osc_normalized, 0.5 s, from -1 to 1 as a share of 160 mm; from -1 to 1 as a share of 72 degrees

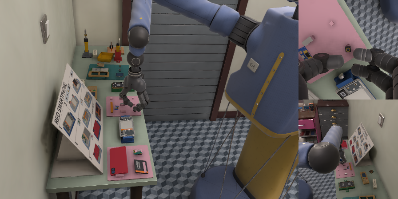R 626 -262 41, 0 2 -100, -62 79 1, 13, tips 0 -19 159, 15 17 160, -15 16 160. Camera 998 708 800, -35 -75 -56, -92 38 7

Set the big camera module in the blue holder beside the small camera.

[-0.010, -0.022, -0.071, -0.003, -0.006, -0.047, 0.83, 0.000, 0.000, 0.000, 0.000, 0.000, 0.000, 0.000, 0.000, 0.000]
